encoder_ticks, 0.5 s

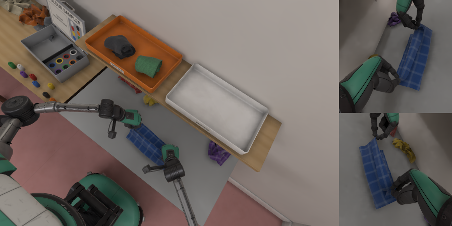R joints 94 61 -98 115 70 -48 22, 493 -152 94, -5 -4 -100, 79 61 -6, 0, tips 17 45 122, 22 57 126, 5 53 125, -13 48 121, -28 50 109. L joints 69 42 -66 105 63 -65 11, 513 62 100, -6 5 -100, -68 73 7, 0, tips 16 -41 122, 17 -55 124, 7 -45 63, -11 -43 56, -22 -42 51. Torso joints 220. Base. Camera 322 -179 978, 38 15 -91, 58 -81 11
3114,2747,932,3357,2843,1499,2301,0,17,45,122,22,57,126,5,53,125,-13,48,121,-28,50,109,2827,2529,1293,3246,2770,1304,2177,0,16,-41,122,17,-55,124,7,-45,63,-11,-43,56,-22,-42,51,220,0,0,2048

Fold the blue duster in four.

3079,2668,928,3226,2856,1517,2265,0,21,79,100,20,31,113,5,42,119,-13,47,121,-28,50,109,2827,2447,1277,3077,2789,1338,2067,0,21,-76,101,24,-20,101,7,-45,63,-11,-43,56,-21,-41,52,220,0,0,2048
